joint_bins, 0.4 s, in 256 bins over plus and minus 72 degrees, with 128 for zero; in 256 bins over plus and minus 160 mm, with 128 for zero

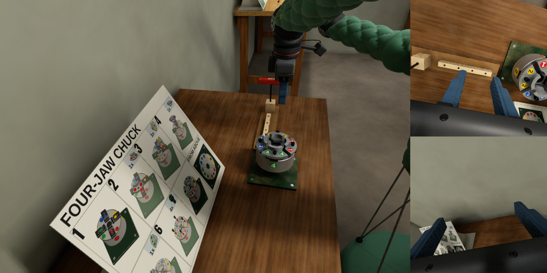R joints 57 76 2 131 -102 82 58, 551 -456 1308, 94 16 -30, 4 -93 -37, 110. L joints 136 6 -114 112 131 -63 70, 530 -190 982, -1 1 -100, 26 96 1, 40. Torso joints 480. Camera 712 542 1416, 6 -79 -61, -100 -2 -8

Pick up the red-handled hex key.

128 128 128 128 128 128 128 255 125 112 133 109 134 122 127 93 128
